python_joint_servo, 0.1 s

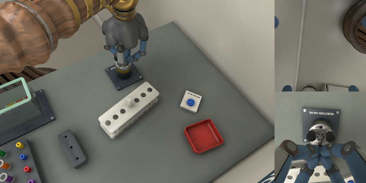R joints 41 105 -99 110 101 -76 74, 636 -140 124, 0 0 -100, 99 -13 0, 5, tips 0 -13 176, 12 0 176, 0 12 175, -13 -1 175. L joints -103 -66 103 136 82 -115 144, 467 357 109, 0 -1 -100, 0 -100 1, 195, tips 0 110 179, 110 0 179, 0 -110 179, -110 0 179. Torso joints 263. Base. Camera 688 -596 688, -1 50 -86, 100 6 2
right.servo_j([0.717, 1.829, -1.735, 1.924, 1.760, -1.328, 1.295])
right.gripper.move(0.005)
right.move_thumb(0.000, -0.013, 0.176)
right.move_index(0.012, 0.000, 0.176)
right.move_middle(0.000, 0.012, 0.175)
right.move_ring(-0.013, -0.001, 0.175)
left.servo_j([-1.790, -1.158, 1.802, 2.374, 1.428, -2.014, 2.512])
left.gripper.move(0.195)
left.move_thumb(0.000, 0.110, 0.179)
left.move_index(0.110, 0.000, 0.179)
left.move_middle(0.000, -0.110, 0.179)
left.move_ring(-0.110, 0.000, 0.179)
torso.move(0.263)
base.move(0.000, 0.000, 0.000)

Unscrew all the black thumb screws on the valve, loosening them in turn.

right.servo_j([0.719, 1.799, -1.721, 1.923, 1.735, -1.353, 0.883])
right.gripper.move(0.000)
right.move_thumb(0.000, -0.008, 0.173)
right.move_index(0.001, 0.000, 0.170)
right.move_middle(0.000, 0.002, 0.169)
right.move_ring(-0.002, 0.000, 0.169)
left.servo_j([-1.789, -1.156, 1.797, 2.374, 1.423, -2.013, 2.510])
torso.move(0.265)
